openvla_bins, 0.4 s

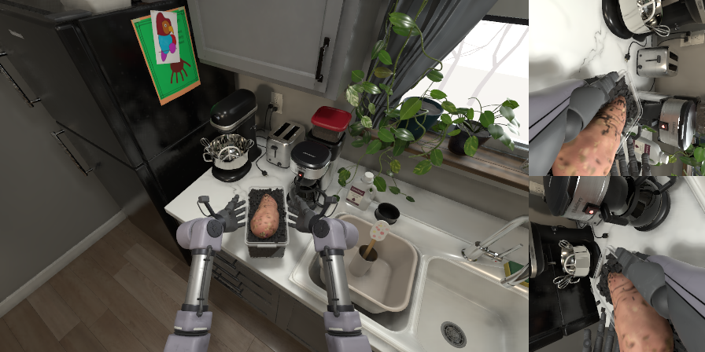R 46 96 763, -93 -28 23, 21 9 97, 29, tips 56 104 74, 30 143 97, 5 152 103, -20 145 96, -44 123 85. L -29 95 762, 93 -27 23, 21 -9 -97, 29, tips 56 -104 75, 30 -143 97, 5 -153 102, -20 -146 96, -44 -123 84. Base. Head 0 46. Camera 1793, 0 -69 -72

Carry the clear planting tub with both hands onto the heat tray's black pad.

128 128 128 128 128 128 73 128 128 128 128 128 128 128 129 127 128 127 128 128 128 128 128 128 128 128 128 128 72 128 128 128 128 128 128 128 128 128 128 128 128 128 128 128 112 128 128 128 128
